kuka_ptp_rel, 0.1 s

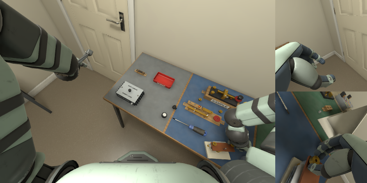R joints 118 48 -3 128 57 28 83, 220 -478 87, 1 0 -100, -29 -96 0, 19, tips 13 23 105, 19 54 105, 5 56 105, -8 36 47. L joints 151 -7 -1 127 20 26 70, 541 262 329, 53 -19 -83, -56 -81 -18, 18, tips 13 -18 105, 13 -61 106, 6 -37 62, -9 -34 55. Torso joints 829. Base. Head 0 58. Camera 123 -1 746, 53 0 -85, 0 -100 0

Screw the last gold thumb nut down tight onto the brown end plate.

R: PTP_REL {A1 1.39, A2 1.22, A3 -2.82, A4 1.14, A5 -3.34, A6 5.37, A7 -7.85}
R: GRIP(29.0)
R: SET_ring({ring_x 0.0, ring_y -0.6, ring_z 1.8})
L: PTP_REL {A1 -0.04, A2 0.08, A3 -0.06, A4 -0.07, A5 -0.06, A6 -0.01, A7 -0.11}
L: GRIP(18.0)
